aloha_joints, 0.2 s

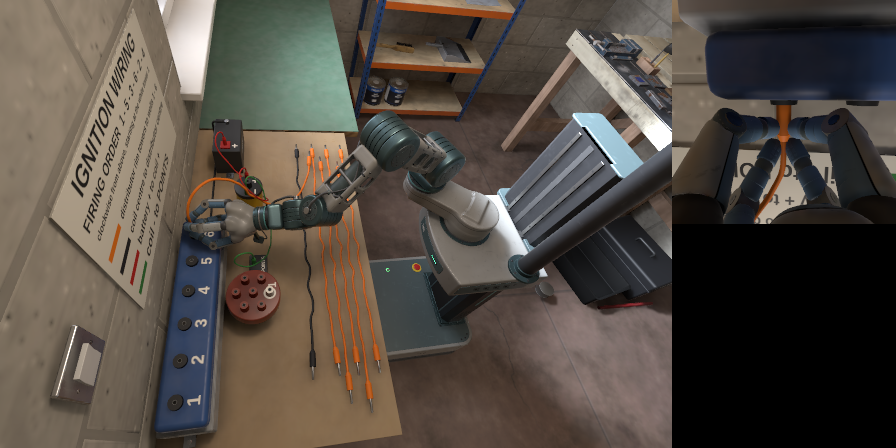R joints 40 -64 48 98 36 -33 -15, 819 -12 971, 96 -11 -25, 26 68 68, 14, tips 0 -19 157, 19 0 156, 0 14 159, -16 0 158. Torso joints 579. Base. Camera 638 479 1715, -20 -53 -83, -98 15 14
[0.703, -1.125, 0.831, 1.709, 0.628, -0.569, -0.264, 0.09, 0.000, -0.019, 0.157, 0.019, 0.000, 0.156, 0.000, 0.014, 0.159, -0.016, 0.000, 0.158, 0.579, 0.000, 0.000, 0.000]

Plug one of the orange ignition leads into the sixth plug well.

[0.699, -1.116, 0.826, 1.706, 0.610, -0.548, -0.280, 0.07, 0.000, -0.021, 0.156, 0.019, 0.000, 0.156, 0.000, 0.013, 0.156, -0.014, 0.000, 0.155, 0.578, 0.000, 0.000, 0.000]
